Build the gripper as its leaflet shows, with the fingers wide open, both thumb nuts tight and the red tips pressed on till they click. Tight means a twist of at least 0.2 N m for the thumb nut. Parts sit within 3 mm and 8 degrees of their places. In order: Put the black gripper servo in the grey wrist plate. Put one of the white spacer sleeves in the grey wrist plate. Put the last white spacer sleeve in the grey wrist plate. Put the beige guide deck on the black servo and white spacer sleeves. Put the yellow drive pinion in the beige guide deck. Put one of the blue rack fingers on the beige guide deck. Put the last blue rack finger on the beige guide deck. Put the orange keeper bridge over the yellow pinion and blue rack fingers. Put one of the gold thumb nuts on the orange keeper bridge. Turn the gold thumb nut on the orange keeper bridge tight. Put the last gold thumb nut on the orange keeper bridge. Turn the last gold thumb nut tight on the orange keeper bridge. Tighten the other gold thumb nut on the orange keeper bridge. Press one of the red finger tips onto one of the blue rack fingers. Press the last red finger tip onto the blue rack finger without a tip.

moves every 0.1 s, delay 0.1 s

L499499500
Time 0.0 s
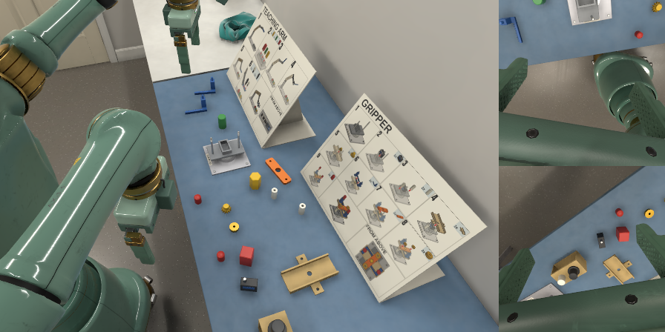C551 R454635332501600500509500600110e430584263 L458624442500600499491499400110e402598477

B501502502
R499499500 B504507507
B508514513
L501501502 B511522519
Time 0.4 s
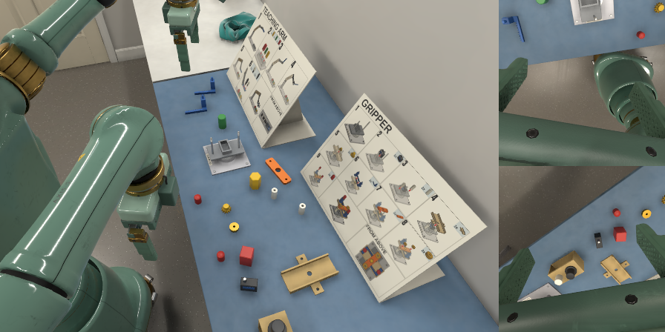C551 R456635336501600500507500600110e433584268 L458624446500600499493500400110e402598481

B514528526
R500500501 B518534531
B520540536
B522544540
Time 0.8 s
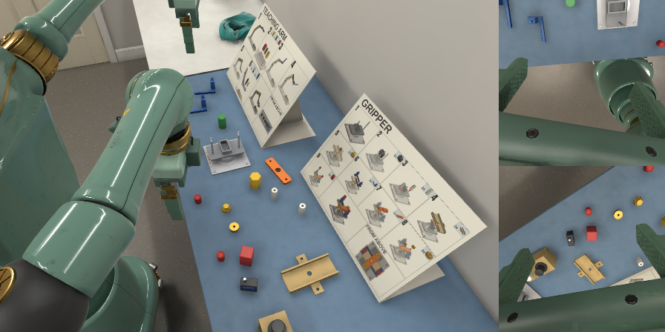C551 R466635363501600500497500600110e448584289 L457624473500600499503499400110e398598499

B523546542
B524548543
B524549544
B524548544
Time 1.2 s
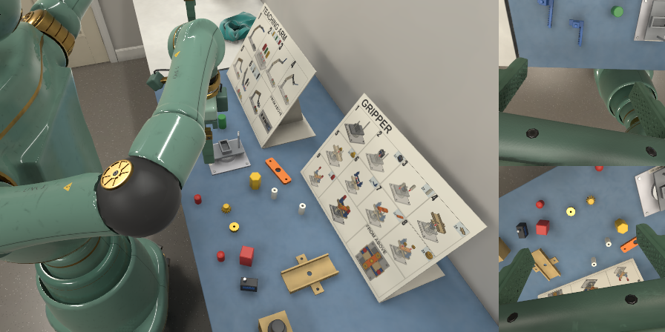C551 R475635398500600500484500599110e466584321 L452624505500600499515499401110e390598523

B523547542
B521543539
B519538535
B517533530
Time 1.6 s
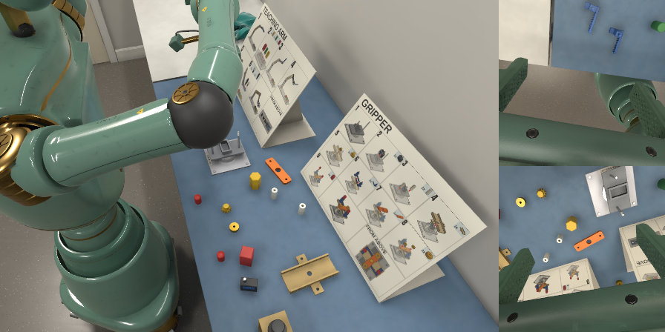C551 R478635426500600500475500597110e479584353 L445624530500600499525499403110e380598544

B514527524
B511520518
B507513512
hold
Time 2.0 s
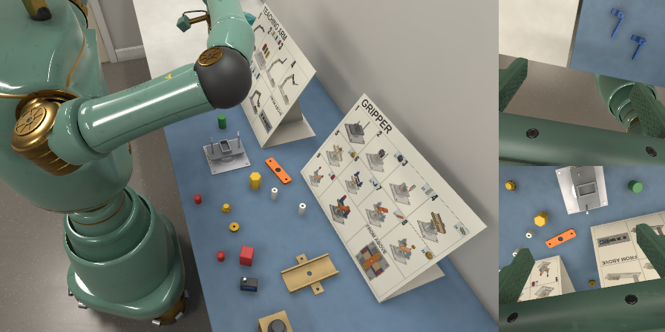C551 R479635442500600500469500595110e484584369 L440624545500600499531499405110e374598555

hold
hold
hold
hold
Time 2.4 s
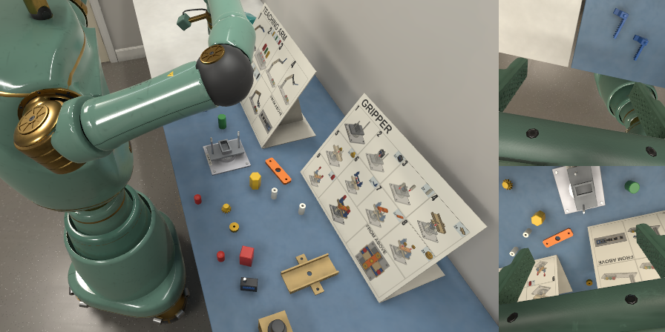C551 R479635442501600500469500595110e484584369 L440624544500600499531499405110e374598555

hold
hold
R502507486500504500460 L502510491501506500460
R504515472500510500460 L504523483501513501460e502506501
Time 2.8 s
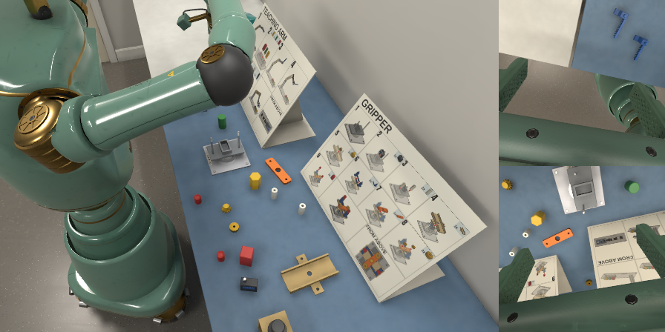C551 R480637438501600500473500596077e484585367 L440627542500600500525500403080e374599555

R506522458500517501470 L507534474501521501460e504509502
R507526450500522501500 L509539469500528500468e507510502
R508529446499527500500 L508541468499534500500
R509530445499530500500 L508540470499536500500
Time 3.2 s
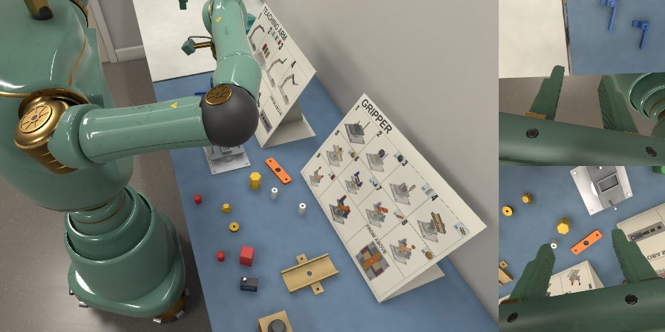C551 R483647420500600501501499600062e485593347 L443641531499600500490500401038e377603555

R508530444499534500500 L508539471499537500500
R508530443499536500500 L508537471500537500500
R508530444499538500500 L507537471500537500500
R509530445500538500500 L507537472499537500500
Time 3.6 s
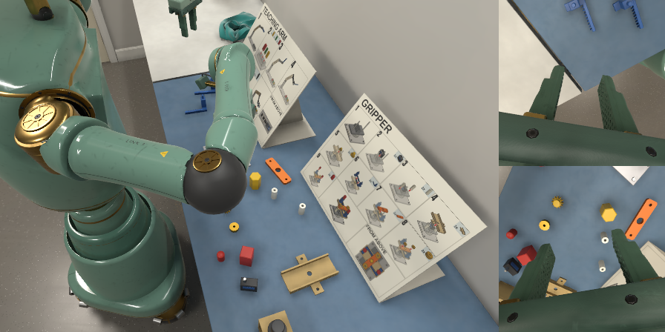C551 R487661394500600500557500582062e478603324 L447660518499600501435500424038e385609555

R509530444500538500500 L508539471499537500500
R508530444499538500500 L508540470499536499500
R508529445499537500500 L508538471500531499500e521527493
R509529445499536500500 L507535474500525500500
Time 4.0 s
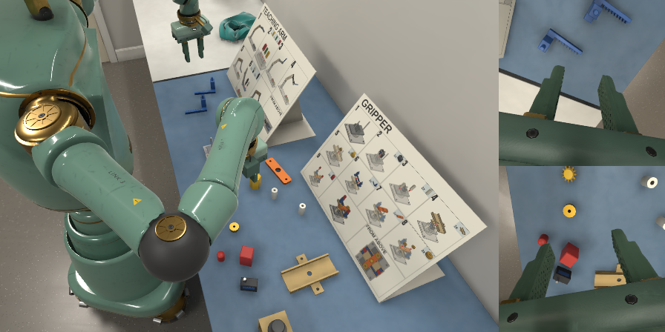C551 R490673373500600501589500546062e464610306 L450674507500600500409500459038e394618553

R509529444499533500500 L506529478500518500500
R508529446499530500500 L504522483500512499500
R507527451499525499500 L502512491500506499500
R506523456500520499500 L500504497
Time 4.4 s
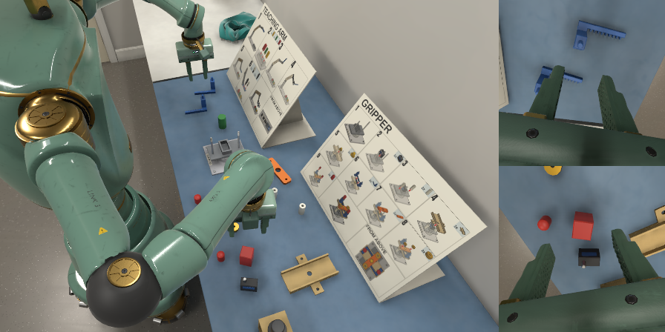C551 R494686349500600500600500500062e450614295 L452684500500600500402500478038e400625550

R505518464500514500500
R504514473499509500500 L500500500500500500500
R503508485
hold
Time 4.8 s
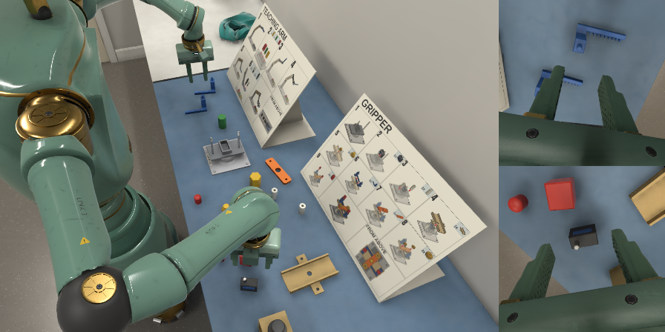C551 R496691339500600500599500489062e445614292 L452684500500600500402500478038e400625550

R500499500500500499500
hold
hold
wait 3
R500499501 L499499501
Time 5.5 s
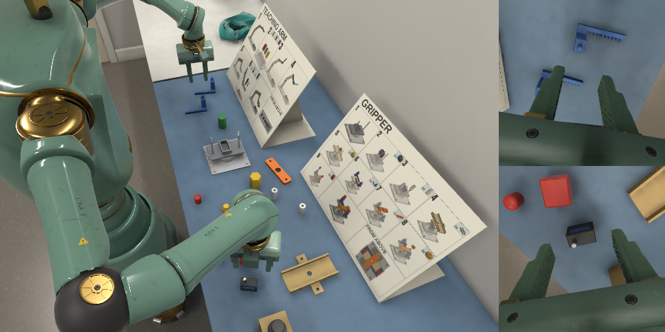C551 R496691339500600500599500489062e445614292 L452684500500600500402500478038e400625550

hold
hold
hold
R497508491
R494516484500500501500
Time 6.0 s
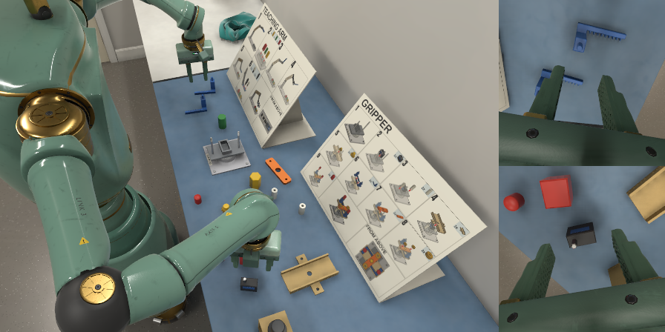C551 R496692338501600500599499489062e444614292 L452684500500600500402500478038e400625550

R494524487
R497527494
R499525499
R500519500
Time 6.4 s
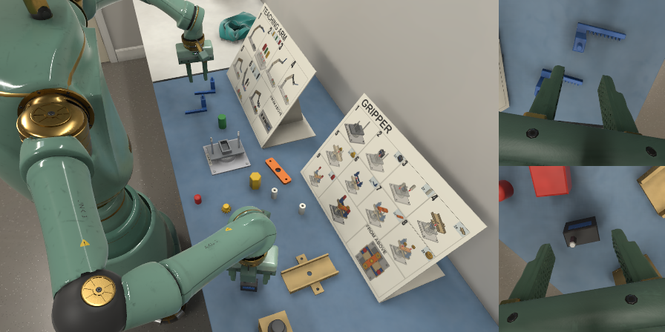C551 R494702335499600500599501489062e445616292 L452684500500600500402500478038e400625550

R500511500
R499506500
R500502500
hold
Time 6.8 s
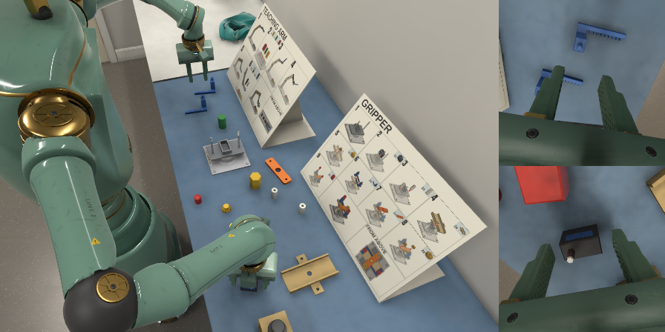C551 R494706335499600500599501489062e446617293 L452684500500600500402500478038e400625550

hold
R499499500500500500467
hold
hold
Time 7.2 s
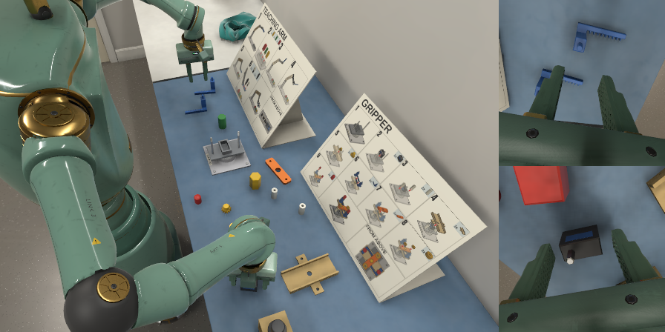C551 R494706335499600500599501489039e446617293 L452684500500600500402500478038e400625550

R500500500
R500498500
R500489500
R500477500
R500468500
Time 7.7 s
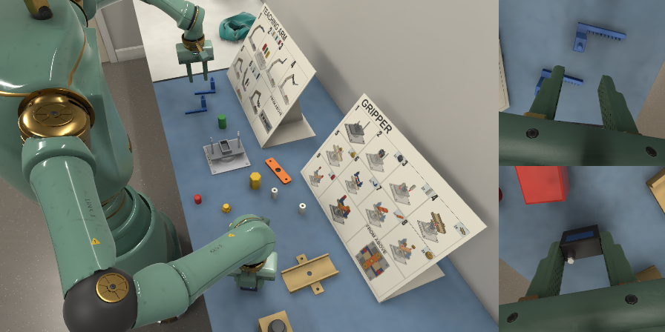C551 R495703335500600500599500489039e445615292 L452684500500600500402500478038e400625550

R499466500
R500477500
hold
hold
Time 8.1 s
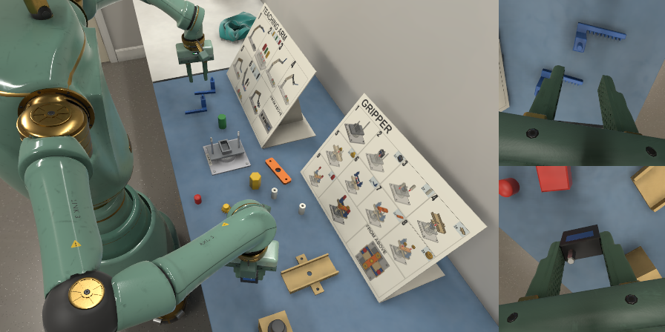C551 R494692335500600500599500489039e442614291 L452684500500600500402500478038e400625550

hold
hold
hold
R498488509500496500500
R496476520500491499500
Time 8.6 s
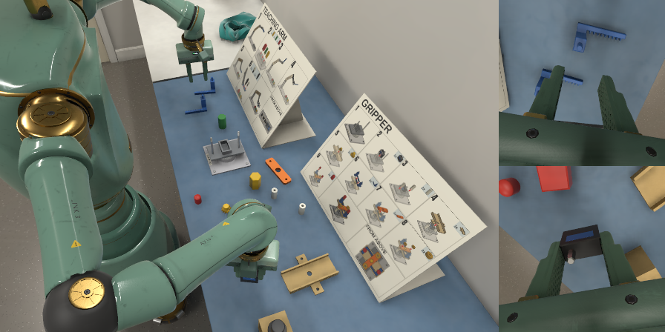C551 R494691336499600500600501491039e442614291 L452684500500600500402500478038e400625550

R494469532500484499500
R492468542500478500500
R491474551501473501500e530496516
R491482556501469501500e536496521
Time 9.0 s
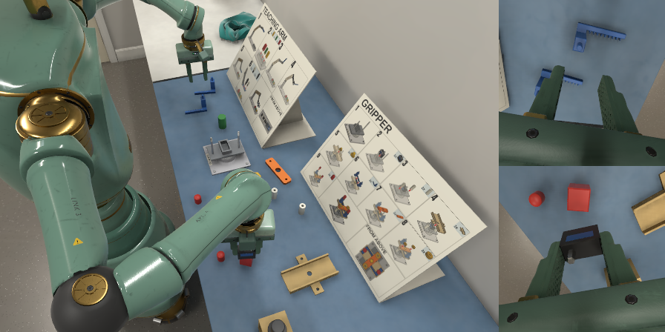C551 R492680350501600500599499515039e449613294 L452684500500600500402500478038e400625550

R490489559500466500500
R488496561500464501500
R488499560501463501500
R489500560501462500500
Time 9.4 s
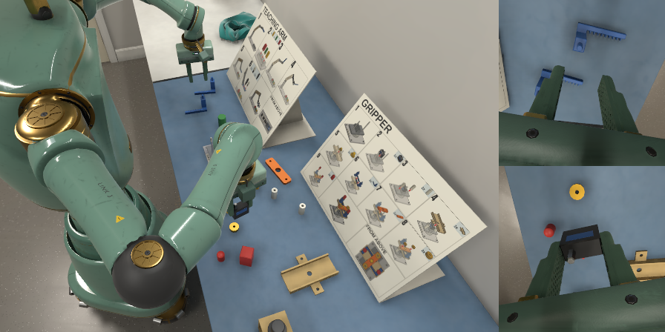C551 R487676378500600499575501566039e467612309 L452684500500600500402500478038e400625550

R489499560501461500500
R489499560501462500500
R489500561501463500500
R489500561501464500500
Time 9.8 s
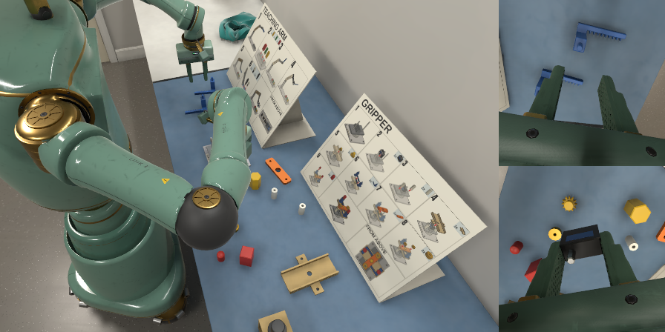C551 R483676400500600499535501594039e482611331 L452684500500600500402500478038e400625550

R489500561501467501500
R489499560501470501500
R491499554502475500500
R492499547502480500500
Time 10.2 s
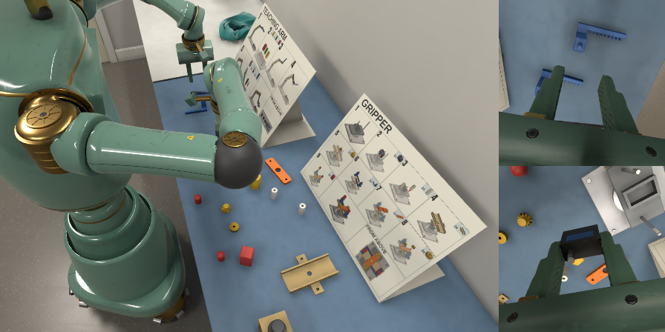C551 R478676427500600499485501599039e488610357 L452684500500600500402500478038e400625550

R493500538501486500500
R495500529501491500500
R498499517
R499499506501499500500 L500499499
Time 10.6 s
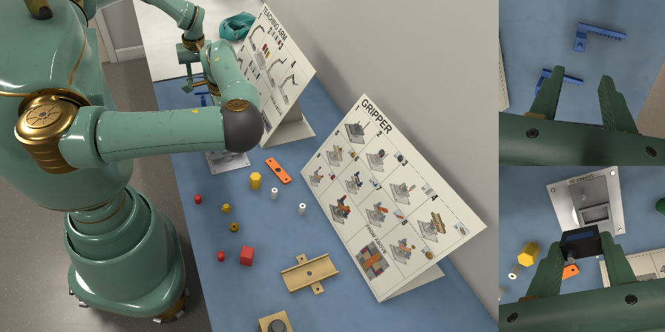C551 R476676440500600500470500595039e488609369 L452684500500600500402500478038e400625550

hold
hold
hold
R500511503
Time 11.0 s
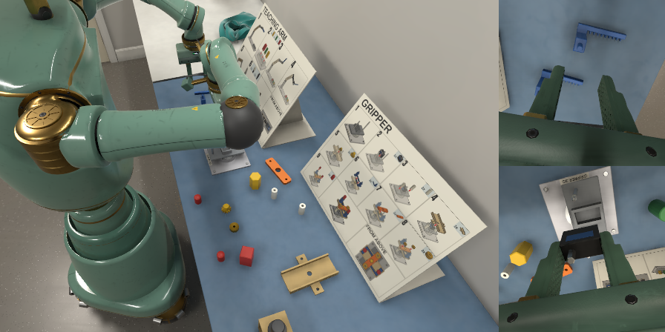C551 R476676440500600500470500595039e488609369 L452684500500600500402500478038e400625550

R500524505
R500530506500499499500
R500529505
R500524503
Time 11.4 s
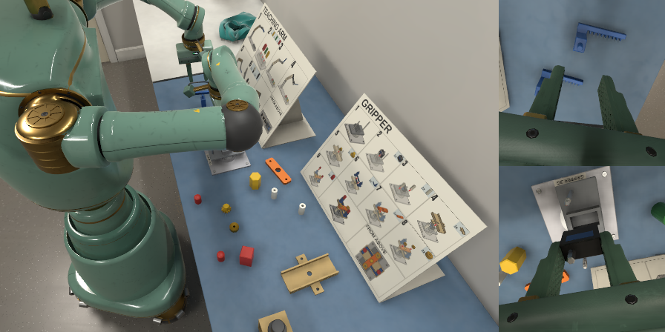C551 R476686442500600500469500595039e488616373 L452684500500600500402500478038e400625550

R500518501
R500509500
R499503500
hold
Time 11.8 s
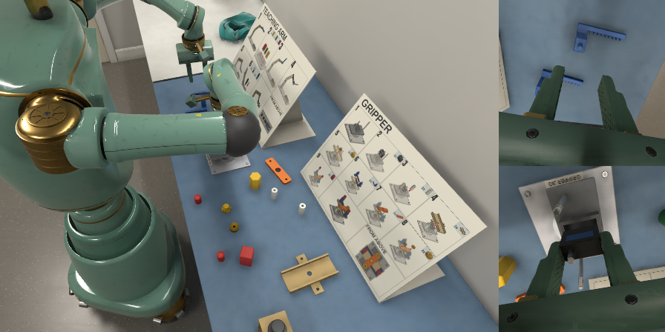C551 R476692443500600500469500595039e488619373 L452684500500600500402500478038e400625550

hold
hold
hold
R499499499
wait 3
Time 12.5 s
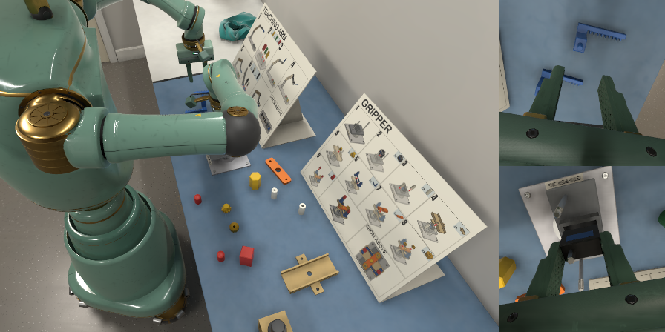C551 R476692443500600500469500595039e488619373 L452684500500600500402500478038e400625550

R500501500
R500503500
R500505499
R500505499
R500505499
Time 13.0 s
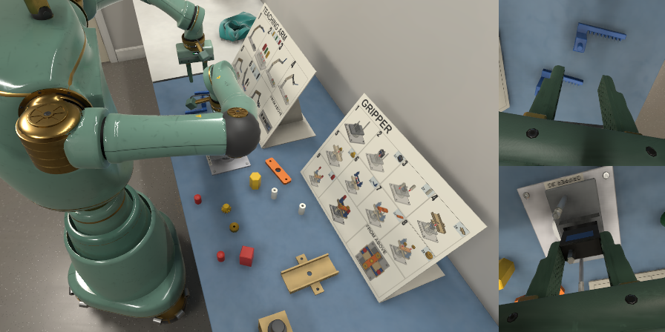C551 R476694443500600500469500595039e487620373 L452684500500600500402500478038e400625550

R499505500
R499505500
R500505500
R500505500
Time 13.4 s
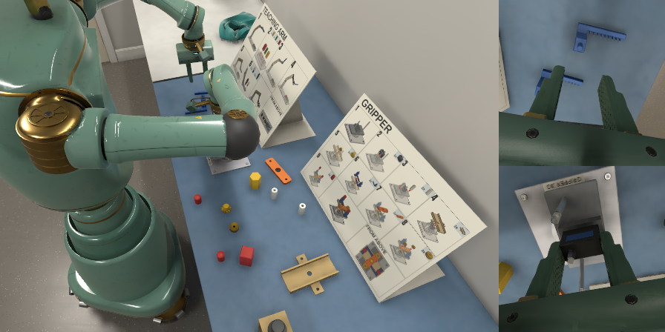C551 R476697443500600500469500595039e487622374 L452684500500600500402500478038e400625550

R500505500
R499505500
R499505500
R499504500
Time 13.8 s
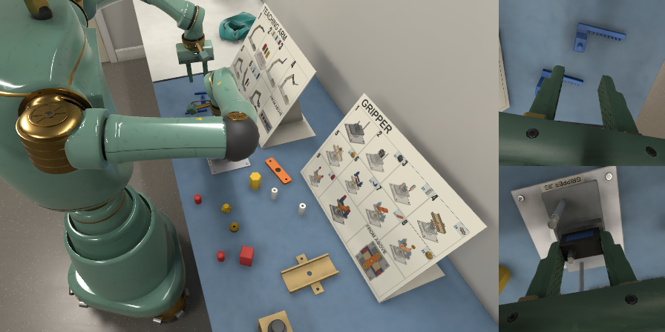C551 R476699443500600500469500595039e487623374 L452684500500600500402500478038e400625550

R500499500
hold
hold
hold
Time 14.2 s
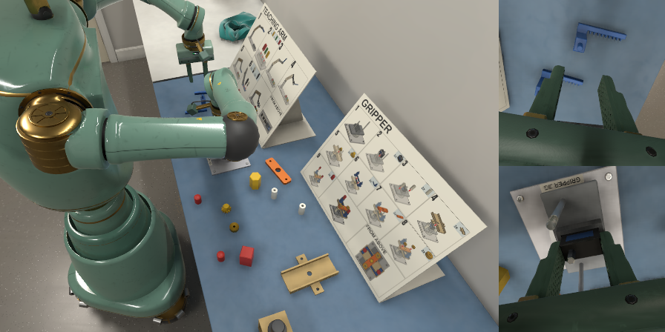C551 R476699443500600500469500595039e487623374 L452684500500600500402500478038e400625550

hold
hold
R500500500500500500515
R500500500500500500514
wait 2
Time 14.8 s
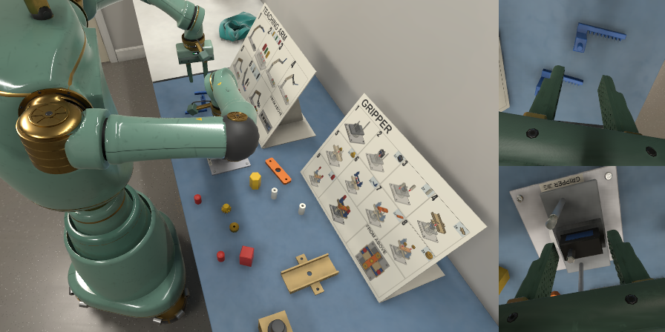C551 R476699443500600500469500595053e487623374 L452684500500600500402500478038e400625550

R499499500
R499488500
R499473500
R501457499500501500500
R503446497500502500500
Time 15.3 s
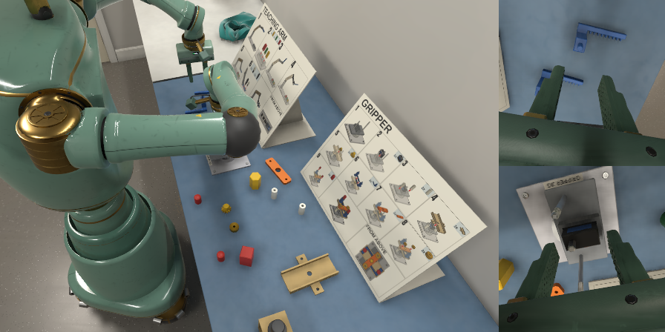C551 R476686443500600500470500595053e488617373 L452684500500600500402500478038e400625550

R514450485500504500500
R528463471500507500486
R539478460500510501500
R544491455499512501500
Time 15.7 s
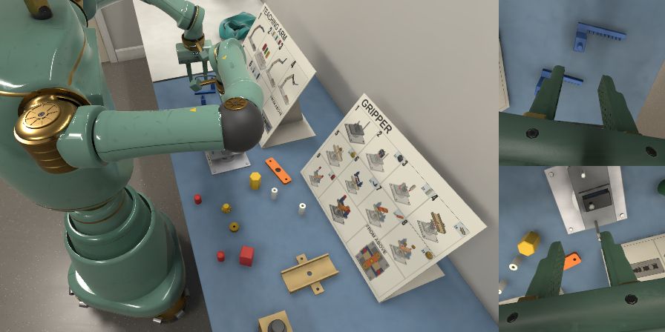C551 R486673432500600501479499598039e489606360 L452684500500600500402500478038e400625550

R545498453499513500500
R545500453499513500500e494502460
R545502453499513500500
R544506454500513500500
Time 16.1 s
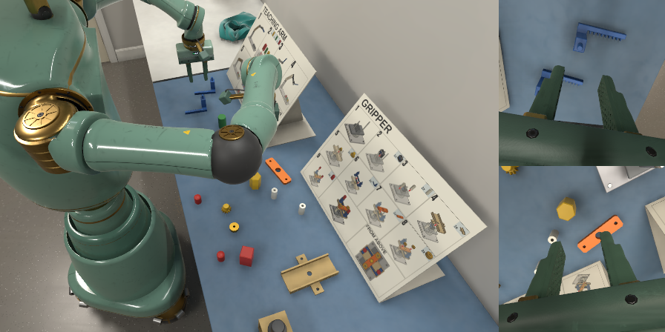C551 R508673410499600500500500600039e486606343 L452684500500600500402500478038e400625550

R541515457500513499500
R538526460499512499500
R531535467499510499500
R524539475500508500500
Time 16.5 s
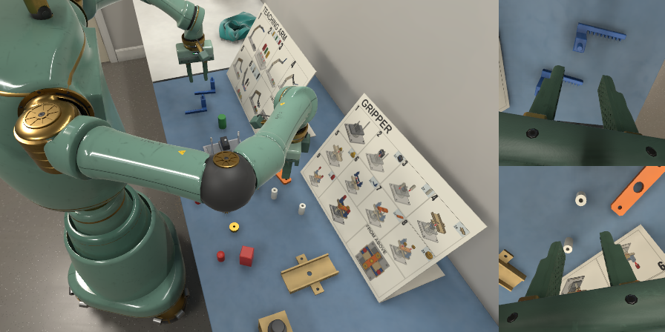C551 R521682396500600500515500599039e484611336 L452684500500600500402500478038e400625550

R517536482500506499500
R512531487499504499500
R507520493
hold
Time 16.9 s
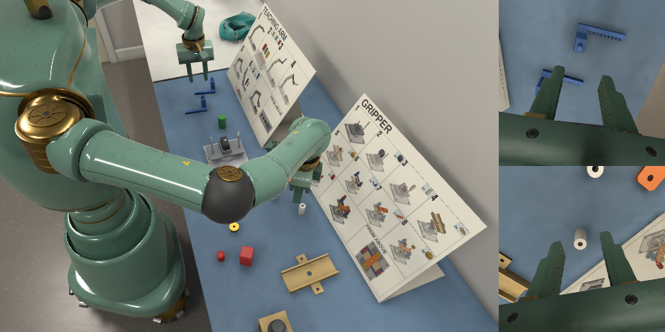C551 R527695390500600500521500598039e484618336 L452684500500600500402500478038e400625550

hold
hold
hold
hold
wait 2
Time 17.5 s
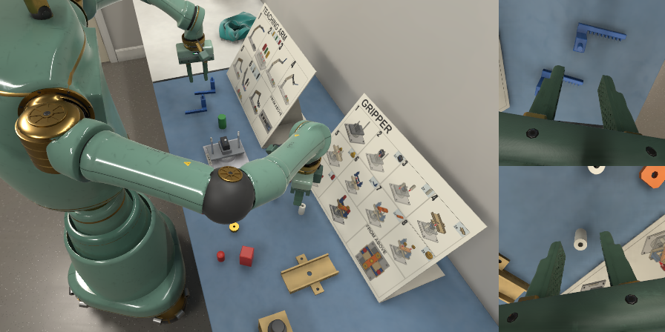C551 R527695390500600500521500598039e484618336 L452684500500600500402500478038e400625550

L499500499
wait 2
R507510496 L500499500
R514520493
R511526494501500500500
R504523498
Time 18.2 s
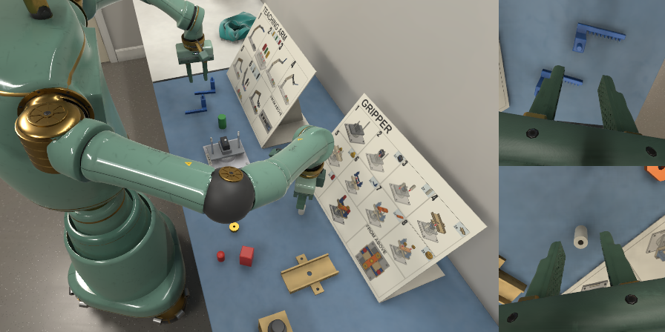C551 R531701388500600500521500598039e484622339 L452684500500600500402500478038e400625550

R500515499
R500507500
hold
hold
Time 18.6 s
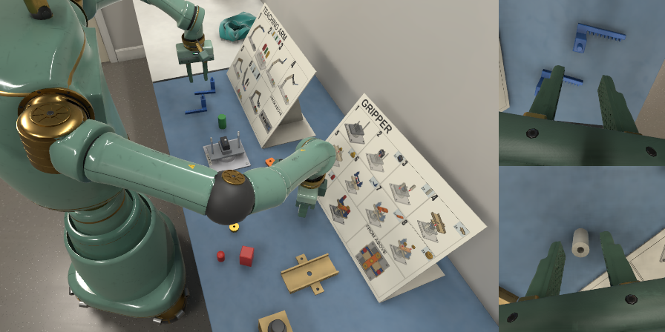C551 R531707388500600500521500598039e484625340 L452684500500600500402500478038e400625550

R499499500500500500469
hold
hold
hold
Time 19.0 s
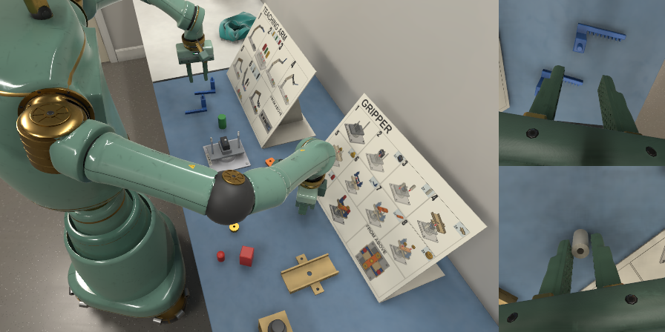C551 R531707388500600500521500598016e484625340 L452684500500600500402500478038e400625550

R500498500
R500489500
R500477500
R499468500
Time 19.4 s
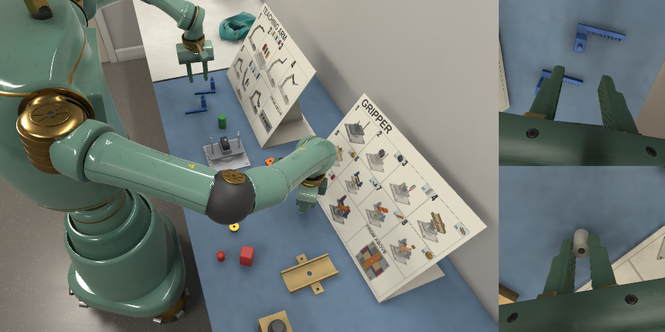C551 R532700388500600500521499598016e484622339 L452684500500600500402500478038e400625550

R499466499
R500478500
R500491500
hold
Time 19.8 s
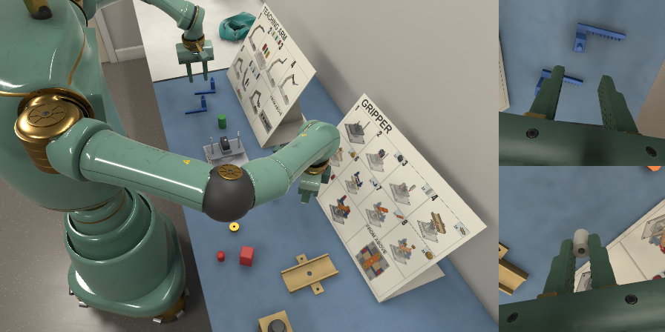C551 R531693388500600500521500598016e484617337 L452684500500600500402500478038e400625550

hold
R492490506
R483479513
R473472520
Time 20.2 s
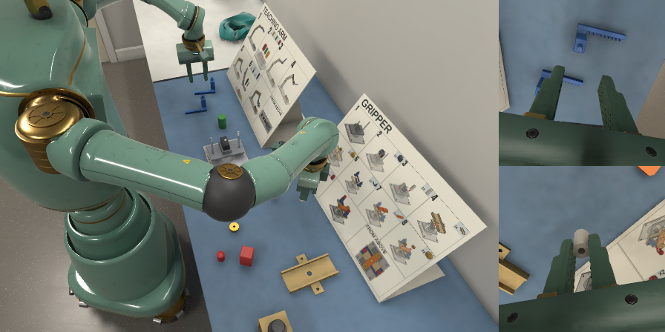C551 R527687392500600500521500598016e484615336 L452684500500600500402500478038e400625550

R465472526
R459477531
R455483535
R453491537
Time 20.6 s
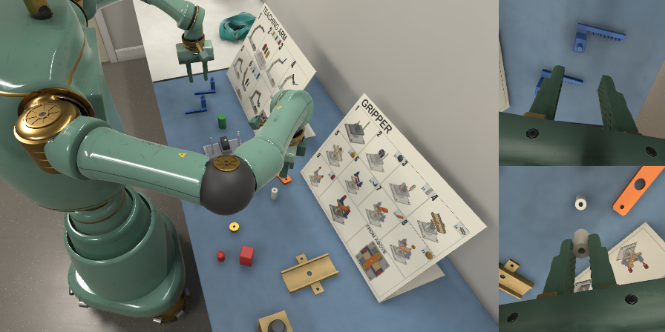C551 R512679403501600500521500598016e484610337 L452684500500600500402500478038e400625550

R453496537
R452499537
R452499536
R453500536500500500500
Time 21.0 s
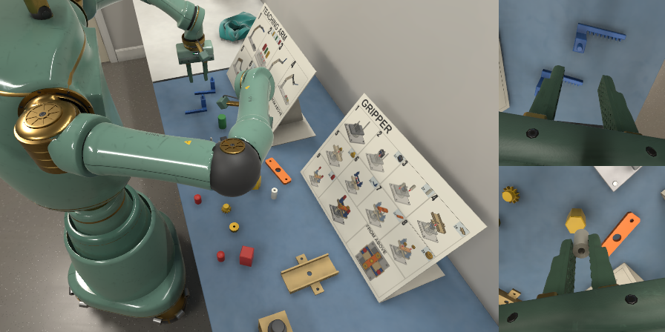C551 R490678420500600500521500598016e487610347 L452684500500600500402500478038e400625550

R454500535
R458500532
R464499527
R471499522e500508526
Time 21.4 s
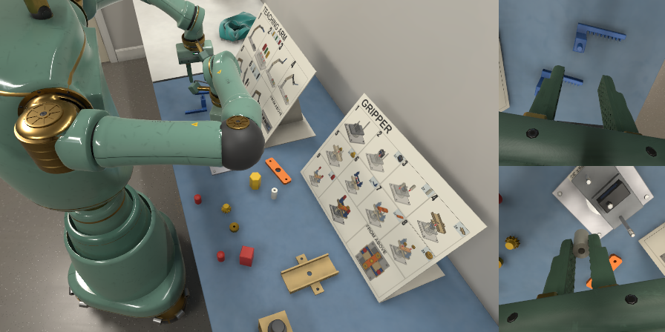C551 R473678433501600500521500598016e489612362 L452684500500600500402500478038e400625550

R478499517
R487500510
R495499503
R499500500
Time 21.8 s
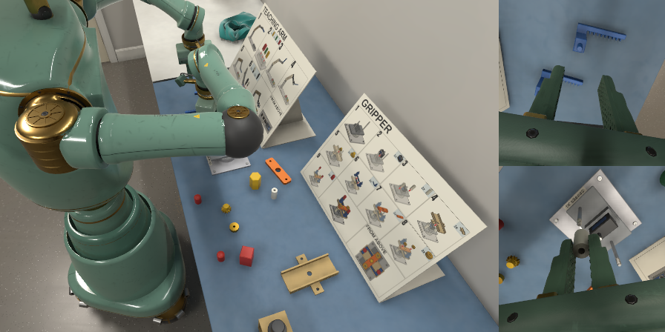C551 R469678437500600500521500598016e488614368 L452684500500600500402500478038e400625550

hold
hold
hold
R498500500
R497502500
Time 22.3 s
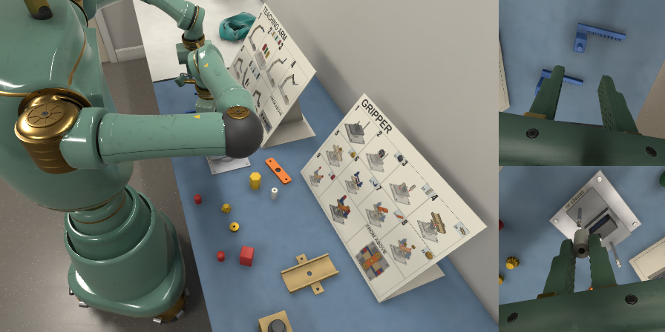C551 R469679437500600500521500598016e488614368 L452684500500600500402500478038e400625550

R496503500
R495504500
R495504500
R497504500
